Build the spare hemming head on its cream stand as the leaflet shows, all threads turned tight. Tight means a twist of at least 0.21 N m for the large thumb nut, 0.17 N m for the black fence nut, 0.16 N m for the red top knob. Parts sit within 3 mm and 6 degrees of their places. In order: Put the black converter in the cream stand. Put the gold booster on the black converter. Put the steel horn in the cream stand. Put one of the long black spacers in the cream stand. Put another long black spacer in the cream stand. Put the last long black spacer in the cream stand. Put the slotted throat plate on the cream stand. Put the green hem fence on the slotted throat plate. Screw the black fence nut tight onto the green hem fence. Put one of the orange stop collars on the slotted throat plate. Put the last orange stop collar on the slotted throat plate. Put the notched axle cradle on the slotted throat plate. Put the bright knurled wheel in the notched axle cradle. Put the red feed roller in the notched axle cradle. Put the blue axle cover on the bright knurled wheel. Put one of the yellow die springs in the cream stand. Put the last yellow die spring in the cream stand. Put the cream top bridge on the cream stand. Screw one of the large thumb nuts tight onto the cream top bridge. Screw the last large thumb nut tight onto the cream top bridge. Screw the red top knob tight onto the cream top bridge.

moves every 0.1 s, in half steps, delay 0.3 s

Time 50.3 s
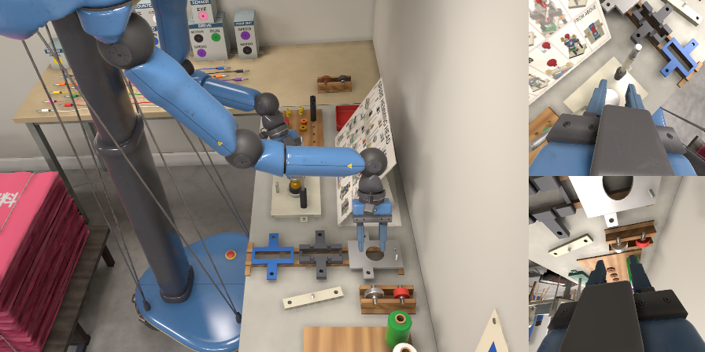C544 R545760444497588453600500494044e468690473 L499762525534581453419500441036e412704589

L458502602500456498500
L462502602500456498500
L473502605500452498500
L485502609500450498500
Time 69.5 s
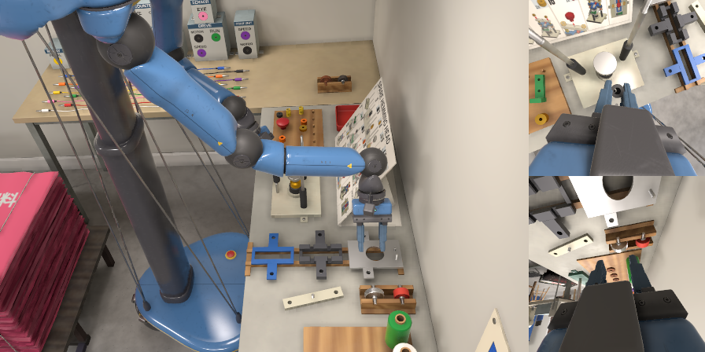C544 R545760444497588453600500494044e468691473 L485763530548582468445500417020e402699606

L500508500
L500514500
L500516500
L500516500
L500516500
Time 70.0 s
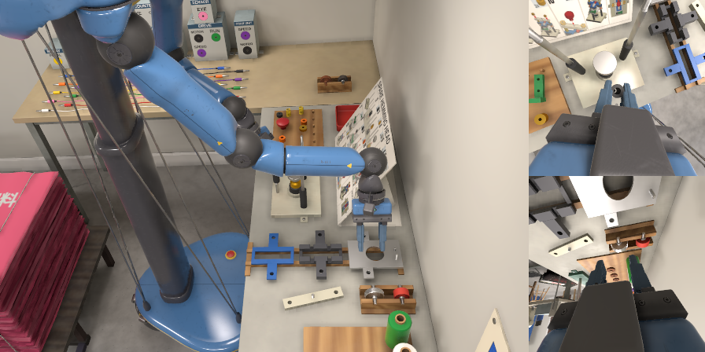C544 R544760444497588453600500494044e468690473 L485763530548582468445500417020e403699606

L500516500
L500516500
L500518500
L500518500
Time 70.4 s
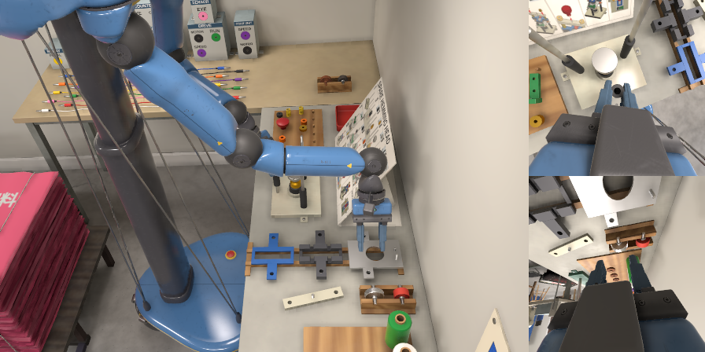C544 R544760444497588453600500494044e468690473 L485767530548582468445500417020e403700605

L500516500
L500516500
L500516500
L500516500
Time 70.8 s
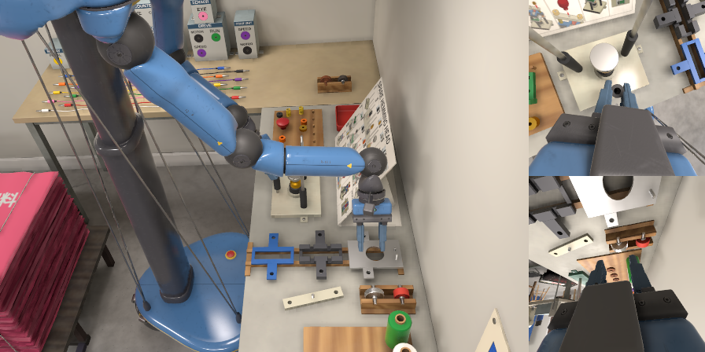C544 R544760444497588453600500494044e468690473 L485771530548582468445500417020e404700604

L500514500
L500510500
hold
hold
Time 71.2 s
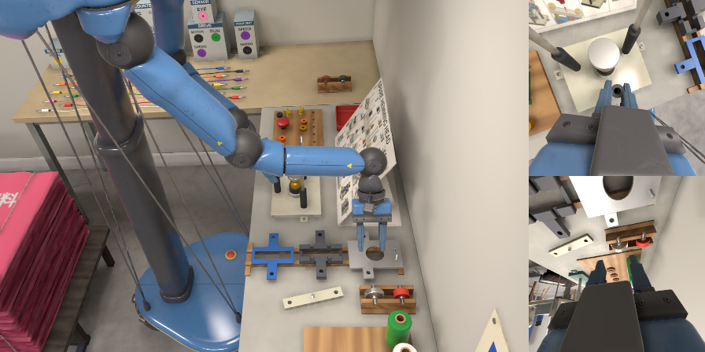C544 R544760444497588453600500494044e468690473 L485775530548582468445500417020e405700603

L500502500500500500516
hold
hold
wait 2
L500500500
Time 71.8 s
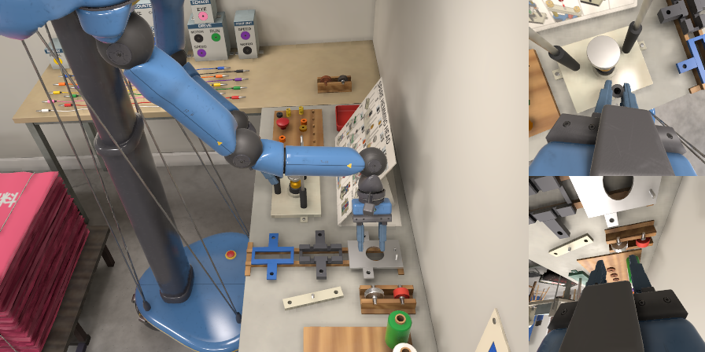C544 R544760444497588453600500494044e468690473 L485776530548582468445500417020e405701603

L494490504
L482472511
L481460515
L487458517502500502500
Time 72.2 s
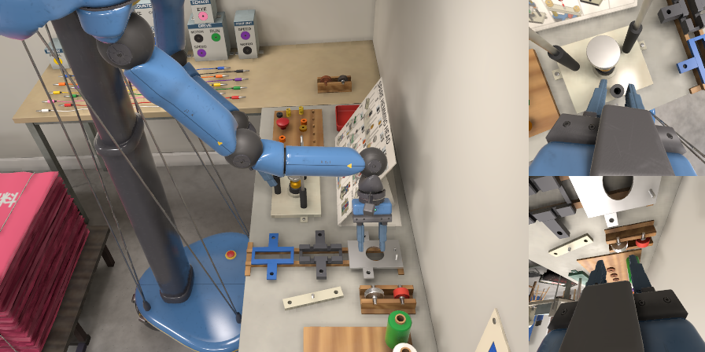C544 R545760444497588453600500494044e468691473 L485776530548582468445500417036e405701603

L497462530506498508500
L508466552511498516500
L517470571513498521500
L520470583515498523500
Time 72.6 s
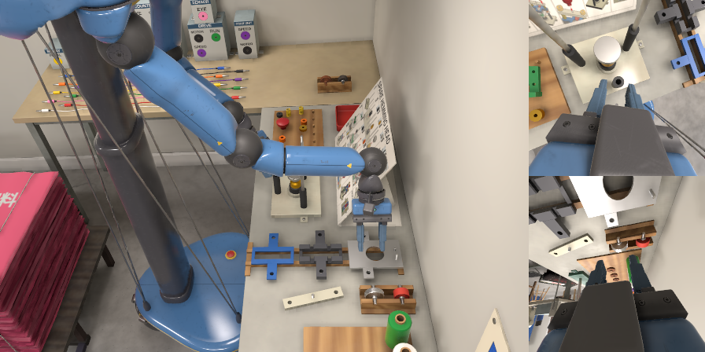C544 R544760444497588453600500494044e468690473 L481768534547583469445500417036e401698607

L520468589515500525500
L520470593517500525500
L522470593517498525500
L522470593517496525500
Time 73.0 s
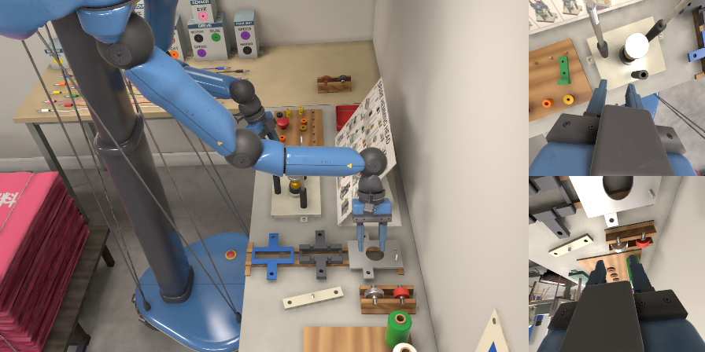C544 R544760444497588453600500494044e468690473 L485761550533592478446500416036e394698599

L522470593517498525500
L522470593517498525500
L520474581515498521500
L513480560513498517500
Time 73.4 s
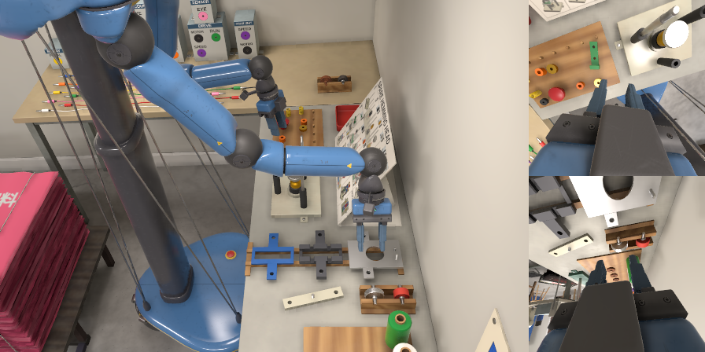C544 R544760444497588453600500494044e468691473 L489754570515598490447499415036e399702586

L508486538509498512500
hold
hold
hold
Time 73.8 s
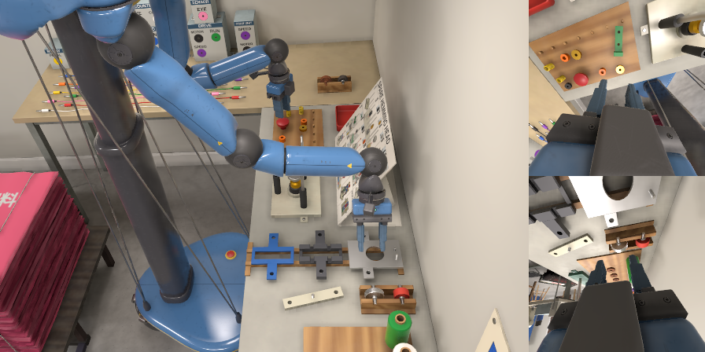C544 R545760444497588453600500494044e468691473 L493749585501600499448499415036e412705581

L500500500
R500504500 L500504500
R500516500e500516500 L500516500e500516500
R500532500e500534500 L500532500e500534500
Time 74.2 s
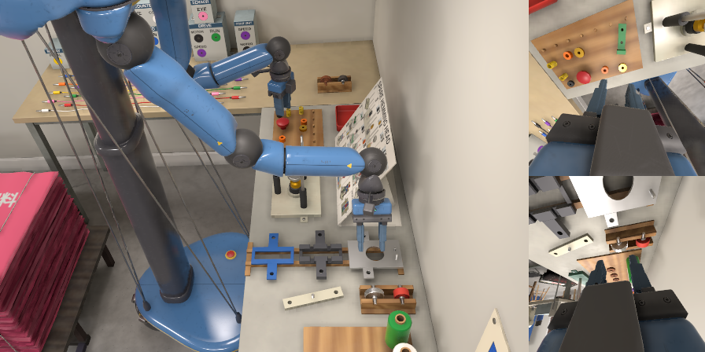C544 R544760444497588453600500494044e468690473 L493749586500600500448500414036e415705581

R500544500e502542500 L500546500e500542500
R500548500e504540500 L500550500e498542500
R500546500e502540500 L500546500e498540500
R500540500e500540500 L500540500e500540500
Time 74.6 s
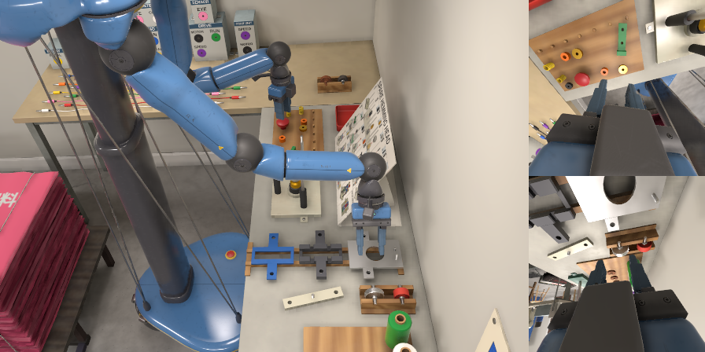C544 R544765444497588453600500494044e468694473 L493754586500600500448500414036e414708581

R500536500e500540500 L500536500e500540500
R500536500e500540500 L500536500e500540500
R500530500e498542500 L500528500e502540500
Re496528500 L500514500e502526500
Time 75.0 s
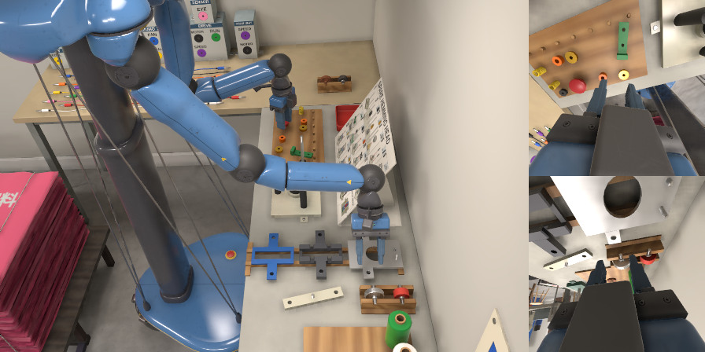C544 R544775444497588453600500494044e468703473 L493764586500600500448500414036e414717581

hold
hold
hold
hold
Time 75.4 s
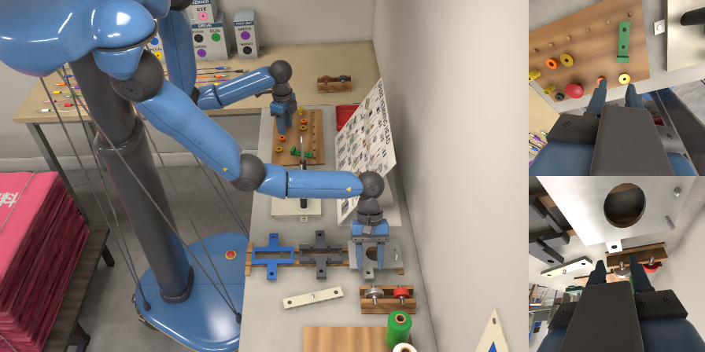C544 R545780444498588453600500494044e468711473 L493769586500600500448500414036e415725581

R498516500
R498532500
R500538500
R500538500
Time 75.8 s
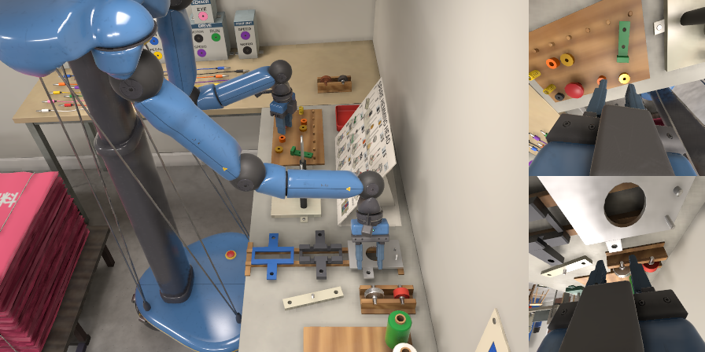C544 R544780444497588453600500494044e468711473 L493769586500600500448500414036e415725581

R500534500
R500526500
R500512502
hold
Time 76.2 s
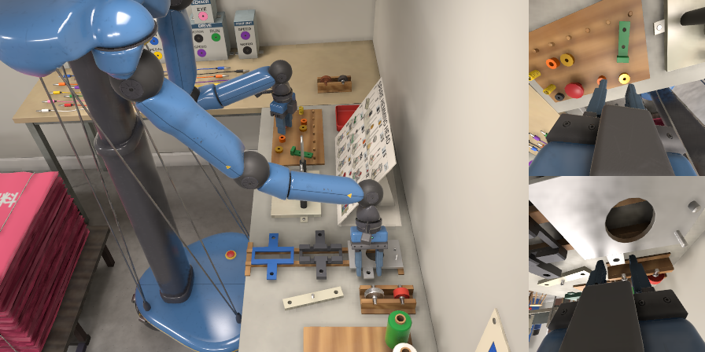C544 R544789444497588453600500494044e471709473 L493769586500600500448500414036e415725581

R500500500
hold
hold
R500500500500500500472
hold
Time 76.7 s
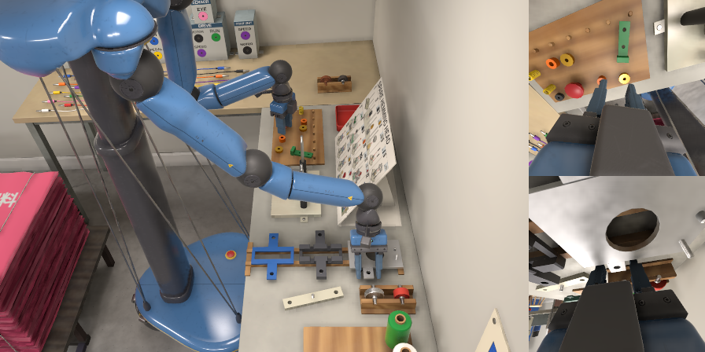C544 R544791444497588453600500494044e472707473 L493769586500600500448500414036e415725581

hold
hold
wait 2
R500498500
R500490500
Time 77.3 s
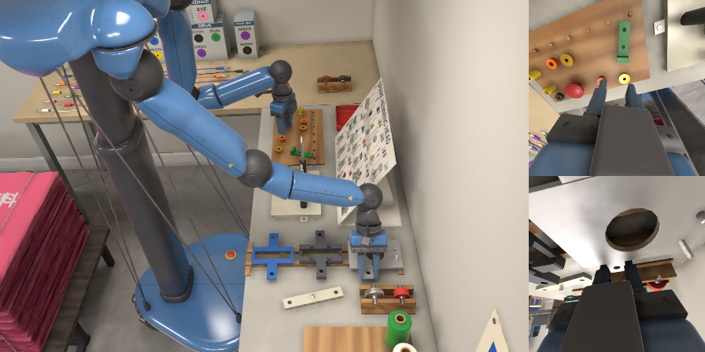C544 R544791444497588453600500494028e473707473 L493769586500600500448500414036e415725581

R500482500
R500484502
R498490502
hold
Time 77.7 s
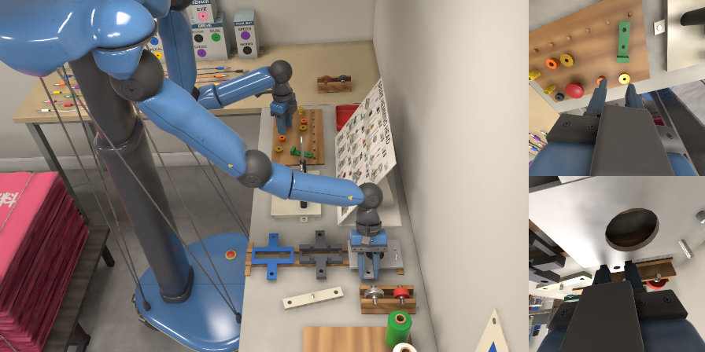C544 R544790444497588453600500494028e472708473 L493769586500600500448500414036e415725581

hold
L500498500
R502488500e500490498 L500490500e500492500
R500476500e500478498 L498478500e500478500
R500470500502502498500e500472500 L498472500e500472500
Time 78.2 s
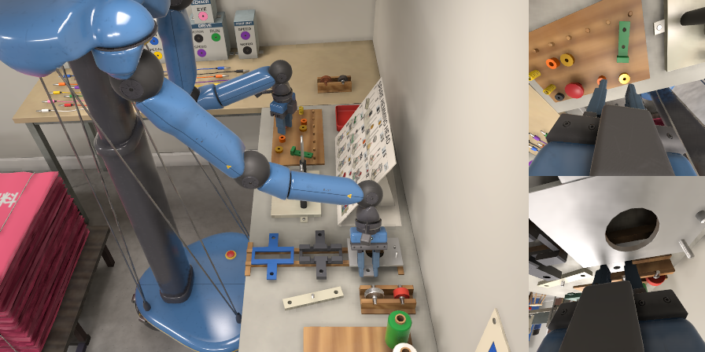C544 R544789444497588453600500494028e471709473 L493769586500600500448500414036e415725581

R498478500e500478500 L498480500e500478500
Re500492500
R500498502
hold
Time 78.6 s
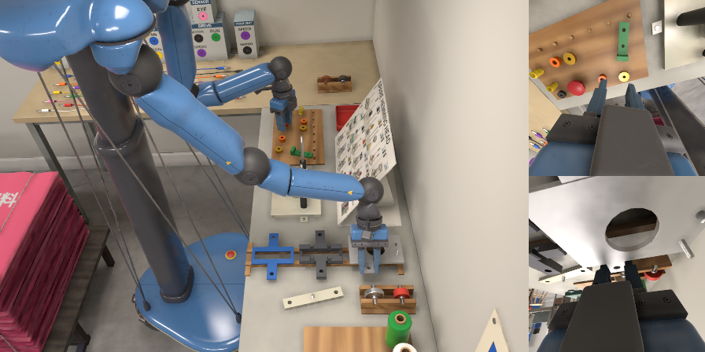C544 R544785444497588453600500494028e471705473 L493765586500600500448500414036e415721581

hold
hold
R504478502507502484500
R506458504515504467500
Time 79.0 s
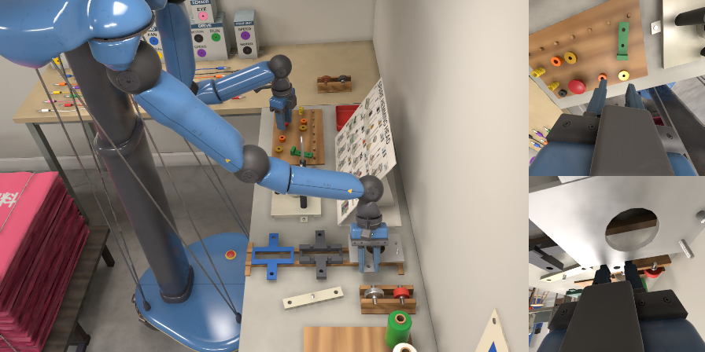C544 R544784444497588453600500493028e471704473 L493764586500600500448500414036e414720581

R506444502516510453500
R510432502516514445500
R512422503513518439500
R510418504511522435500
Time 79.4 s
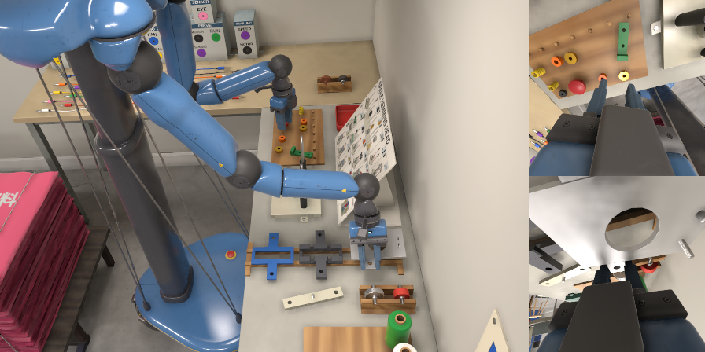C544 R545780444507590458599488492028e463709473 L493764586500600500448500414036e415720581

R501418512509534442500
R487420525512548453500
R472432541521554473500
R456448554532556493500
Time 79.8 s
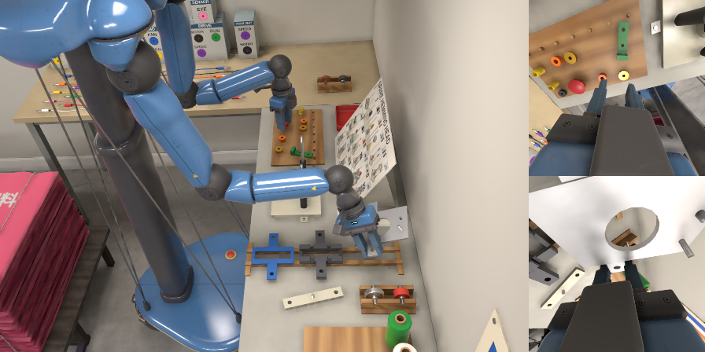C544 R547764445541583463582449476028e443717473 L493764586500600500448500414036e415720581

R449462562540556506500
R445474568549550514500
R445478574555546512500
R445478578556544508500
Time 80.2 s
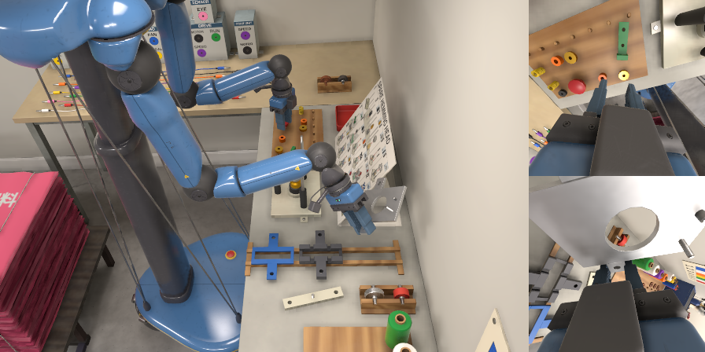C544 R541750453543580458553440440028e437719475 L493764586500600500448500414036e415720581

R447476580558542503500
R447474580558542497500
R450472582556542492500
R450472586555542486500
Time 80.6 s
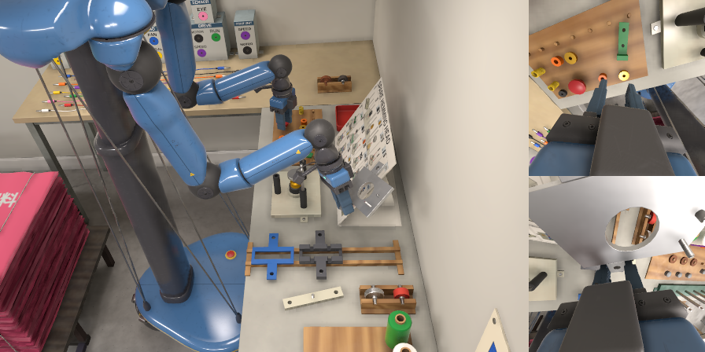C544 R529745469525595480528473408028e440718476 L493764586500600500448500414036e415720581

R454476590548548488500
R458480594540556492500
R466488592528560503500
R474496587521562517500
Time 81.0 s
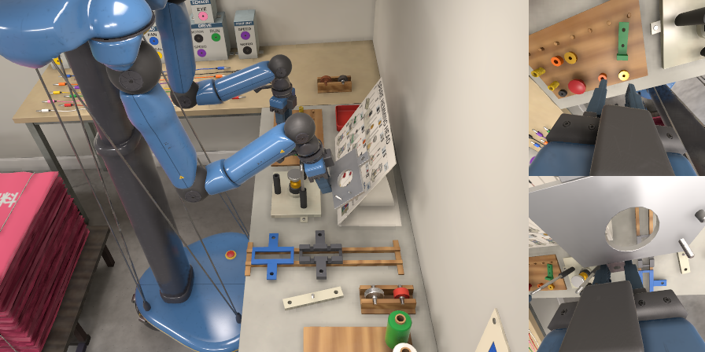C544 R518739487530595512496514401028e430720475 L493764586500600500448500414036e415720581

R484504581515562527500
R489508575514558535500
R491510572516556539500
R491510574518554539500
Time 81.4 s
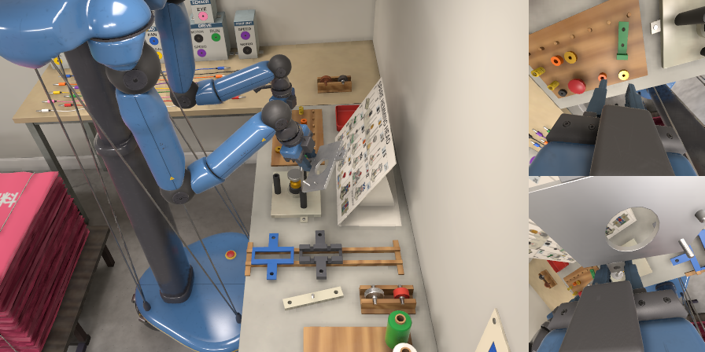C544 R510736506535592518453534418028e423720476 L493764586500600500448500414036e415720581

R489508577524554537500
R489508579528554535500
R492508582531552533500
R496506582535548528500
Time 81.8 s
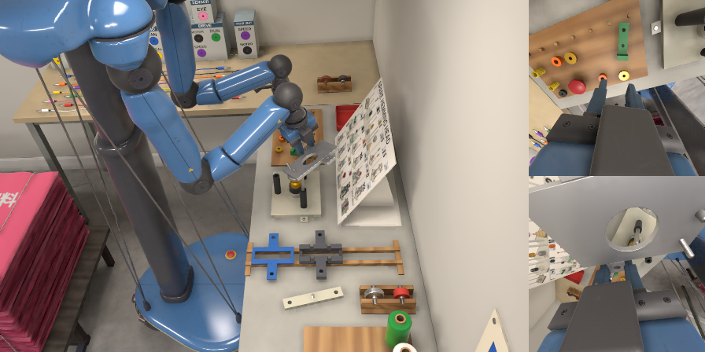C544 R508739523515597518415522452028e435719482 L493764586500600500448500414036e415720581

R497506566531540521500
R498508546523528513500
R499506524512514505500
hold
